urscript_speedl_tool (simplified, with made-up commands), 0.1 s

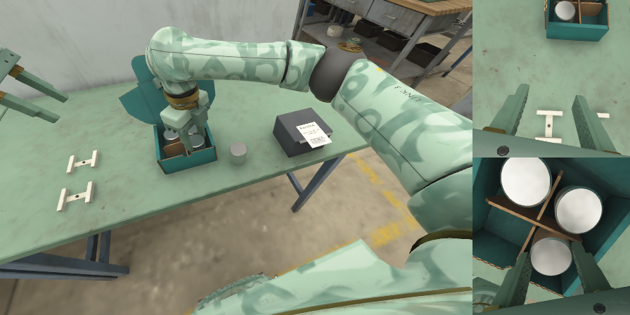R -110 355 316, 1 100 -1, 47 1 88, 48. L -384 238 306, 47 87 16, 18 8 -98, 52. Base. Head -20 54. Camera 421, 0 81 59, 100 0 0

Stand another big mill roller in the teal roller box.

right: speedl(in_tool([0.003, 0.000, 0.026, 0.00, 0.00, 0.00]), a=5)
right: rq_move(169)
left: speedl(in_tool([0.000, 0.000, 0.000, 0.00, 0.00, 0.00]), a=5)
left: rq_move(135)
set_base([0.000, 0.000, 0.00])
set_head([0.00, 0.00])
